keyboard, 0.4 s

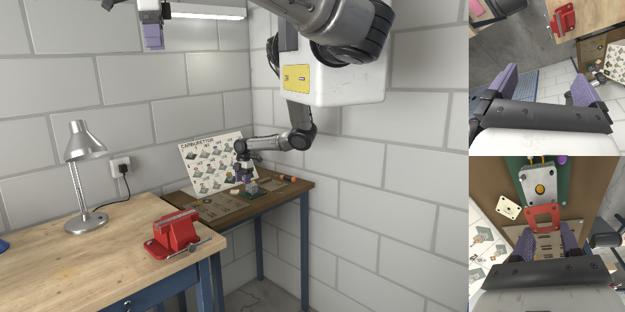R 7 535 1458, -7 100 -6, 68 1 -73, 45. L -198 -73 851, 0 100 0, -16 0 99, 94. Base. Camera 618, -2 27 96, 100 6 0

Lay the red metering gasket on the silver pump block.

R> d16 f5 w15 i2 e3 l3 x6
